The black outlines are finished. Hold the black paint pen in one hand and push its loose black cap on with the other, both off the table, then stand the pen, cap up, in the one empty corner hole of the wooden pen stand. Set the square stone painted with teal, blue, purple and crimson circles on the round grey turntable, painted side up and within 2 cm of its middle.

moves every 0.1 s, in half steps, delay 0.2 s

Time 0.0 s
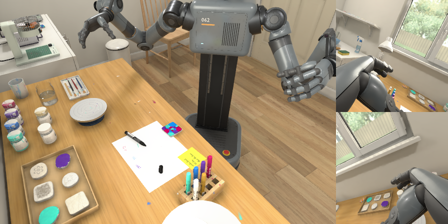C539 R427597487528546415406496467096t517487622i529606624m506607625r482607621e464645587 L579598400409538514524525594096t517513622i529394624m506393625r482393621e635653478

hold
Rm500498500
Rm500481499r501490501
Rm500456486r504458495
Ri500499500m500445464r505437468
Rm500459457r504449448
Rm500482469r501477454
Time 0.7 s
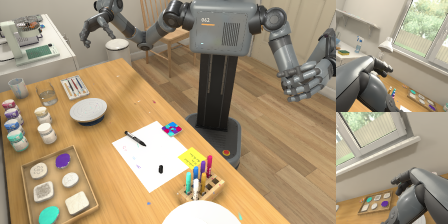C539 R427597487528546415406496467086t517487622i529606624m506573617r485578620e464645587 L579598400409538514524525594096t517513622i529394624m506393625r482393621e635653478

hold
Rm500499494r500500492
Rm500500496
Rm500500497r500500499 Lm500502500
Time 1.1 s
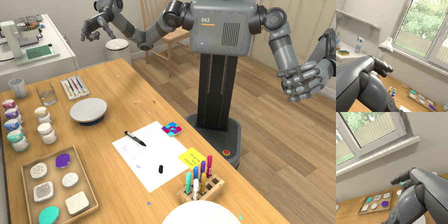C539 R427597487528546415406496467071t517487622i529605624m506544579r487540568e464645587 L579598400409538514524525594096t517513622i529394624m506393625r482393621e635653478

Lm500519499r501511502
Lm500544486r504542495
Li500501500m500555464r505563468
Lm500541457r504551450
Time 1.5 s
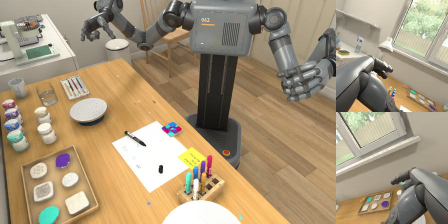C539 R427597487528546415406496467071t517487622i529605624m506544575r487540567e464645587 L579598400409539514524525594092t517513622i529394624m506416622r484410623e635653478

Lm500518469r501524457
hold
Lm500501494r500501493
Lm500500496r500499495
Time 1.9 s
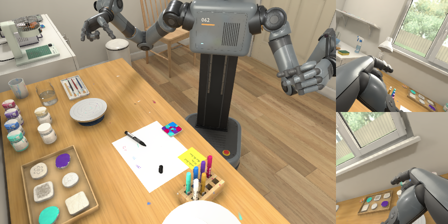C539 R427597487528546415406496467071t517487622i529605624m506544575r487540567e464645587 L579598400409539514524525594071t517513622i529395624m506456579r487461572e635653478

Lm500500497
R502496496496500498500
R505490490490498492500e498502497
R508482483484496486500e497502495
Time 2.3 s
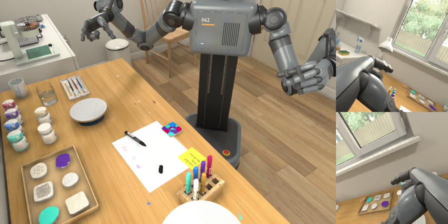C539 R427597487528545415406496467071t517487622i529605624m506544575r487540567e464645587 L579598400409539514524525594071t517513622i529395624m506456575r487460568e635653478

R510474479479496482500e497502492
R513466475473496477500e497504488
R515460471466494469500e496506486
R517454470462492463500e495508484
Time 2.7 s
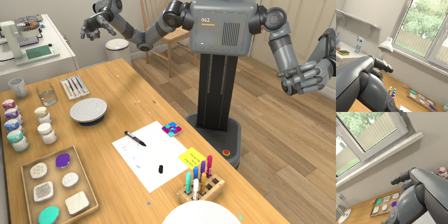C539 R429592483534531411406502465071t517487622i529605624m506544575r487540567e464645586 L579598400409539514524525594071t517513622i529395624m506456575r487460567e635653478

R515444471458490456500e494508480
R509438473454488446500e493508478
R504434476451484438500e494508475
R498434482449482431500e496510474
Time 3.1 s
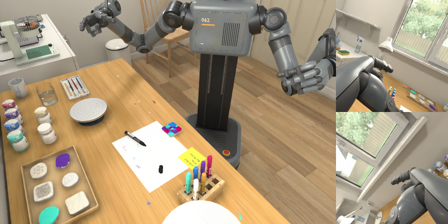C539 R432580476543493410412518456071t517487622i529605624m506544575r487540567e462646582 L579598400409539514524525594071t517513622i529395624m506456575r487460567e635653478

R487434487446480423500e495510473
R475440490444478415500e493512471
R466446491445474409500e493510467
R459456488446470404500e491508463
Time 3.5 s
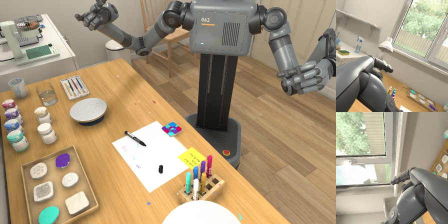C539 R430563473536439430436538434071t517487622i529605624m506544575r487540567e461648577 L579598400409539514524525594071t517513622i529395624m506456575r487460567e635653478

R462468484445466402500e490506461
R472478478446462404500e489504460
R487486473448458407500
R506490468449456412500e485498457
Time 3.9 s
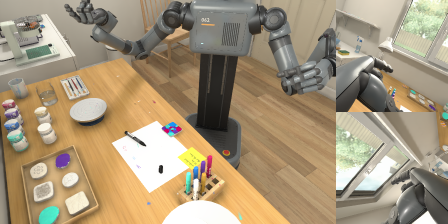C539 R421554472490406466483535408071t517487622i529605624m506544575r487540567e458649569 L579598400409539513524525594071t517513622i529395624m506456575r487460567e635653478

R520496464450454413500e481492460
R530500465448450415500e482490457
R536510463448448415500e484490456
R540518463445448414500e484490456
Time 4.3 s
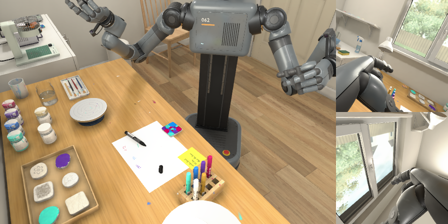C539 R420553465438422488527493404071t517487622i529605624m506544575r487540567e455649559 L579598400409539513524525594071t517513622i529395624m506456575r487460567e635653478

R545526462446448416500e487488456
R550532463445450417500e487486456
R554536466446452416500e487484456
R556542465449454416500e487482456
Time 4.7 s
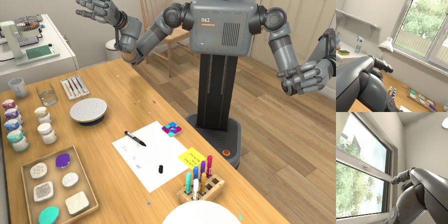C539 R429559457408467481537437432071t517487622i529605624m506544575r487540567e452647550 L579598400409539513524525594071t517513622i529395624m506456575r487460567e635653478

R559552451454456413500e483476451
R558570428468456409500e478464447
R554582406490458414500e475454450
R545586403509466428500e474450455
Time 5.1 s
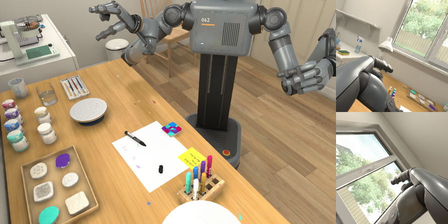C539 R441571446413515453500405469071t517487622i529605624m506544575r487540567e449643540 L579598401409539513524525594071t517513622i529395624m506456575r487460567e635653478

R537586413521474439500e475448461
R530586429525480446500e478448469
R528584444527488450500e479452475
R523584457529494453500e482450476
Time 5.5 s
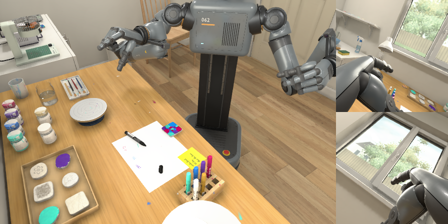C539 R451592426443557440461418459071t517487622i529605624m506544575r487540567e444633530 L579598400409539513524525594071t517513622i529395624m506456575r487460567e635653478

R517580470530500457500e484448479
R511576484530506462500e486452485
R507572496530510465500e488456489
R503566505529512467500e491458489
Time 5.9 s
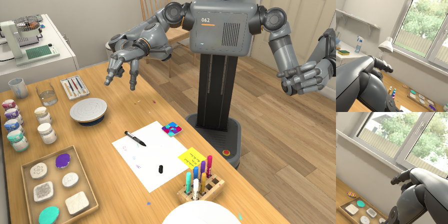C539 R456611419468583454438444444071t517487622i529605624m506544575r487540567e440622525 L579598400409539513524525594071t517513622i529395624m506456575r487460567e635653478

R498558511528514473500e492460491
R495550515525518477500e491460494
R493544519524518478500e494466494
R494536520521518482500e495470496
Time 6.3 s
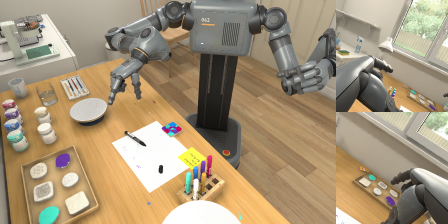C539 R457625421484595475423471443071t517487622i529605624m506544575r487540567e438613522 L579598400409539514524525594071t517513622i529395624m506456575r487460567e635653478

R492530521519516485500e496474498
R492526521518516487500e498478497
R494520520514514489500e497480499
R495514518512512492500e497480499
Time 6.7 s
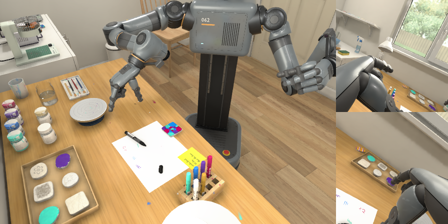C539 R455634427495600492412492452071t517487622i529605624m506544575r487540567e437606521 L579598400409539514524525594071t517513622i529395624m506456575r487460567e635653478

R496512512508510495500e499488498
R496508509507506496500e498490501
R497504507505504497500
R499500503
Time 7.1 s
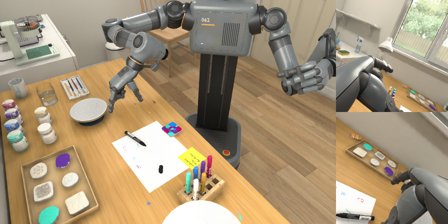C539 R455636430499600499409499458071t517487622i529605624m506544575r487540567e437603521 L579598400409539514524525594071t517513622i529395624m506456575r487460567e635653478

hold
hold
R502502499t500502500i500496501 L482506497497504495500t500498500i499504501
R503502498t500507502i499488502 L461514494492506488500t500493502i499512502
R502504496t500512502i499484499 L444520490489508483500t500488502i499516499
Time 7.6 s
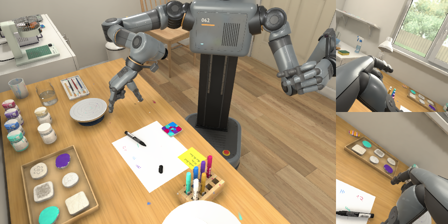C539 R455636430500600500409500460071t517487622i529605624m506544575r487540567e437602521 L579598400409539514524525594071t517513622i529395624m506456575r487460567e635653478

R502504496t500514501i499487496 L434526490489510479500t500486501i499513496
R503504498i499489489 L427528489488512477500i499511489
R503502498i499488486 L424528489487512475500i499511486
R505504497t500503496i499489489 L423528487485512476500t500497496i499511489
